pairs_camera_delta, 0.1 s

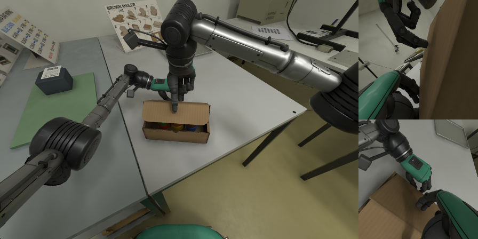R -10 -57 428, -1 87 50, 7 -50 87, 72, tips 15 3 124, 24 90 126, 6 91 126, -10 40 66, -21 39 59. L -8 -77 592, 50 60 63, -87 27 42, 9, tips 15 -34 124, 23 -59 125, 6 -59 125, -10 -40 66, -21 -39 60. Base. Head 0 34. Camera 1172, 0 -65 -76

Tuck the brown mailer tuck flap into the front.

R: position x=+0 y=+1 z=+0 rotation rx=+1.0 ry=+0.0 rz=+0.0 grip=-3 thumb thumb_x=+0 thumb_y=+4 thumb_z=+0 index index_x=+0 index_y=-1 index_z=+0 middle middle_x=+0 middle_y=-3 middle_z=+0 ring ring_x=+0 ring_y=-1 ring_z=-1 little little_x=+0 little_y=+0 little_z=+0 | L: position x=+0 y=+0 z=+0 grip=+1 thumb thumb_x=+0 thumb_y=+0 thumb_z=+0 index index_x=+0 index_y=+0 index_z=+0 middle middle_x=+0 middle_y=+0 middle_z=+0 ring ring_x=+0 ring_y=+0 ring_z=+0 little little_x=+0 little_y=+0 little_z=+0 | base forward=+0 left=+0 turn_left=+0.0
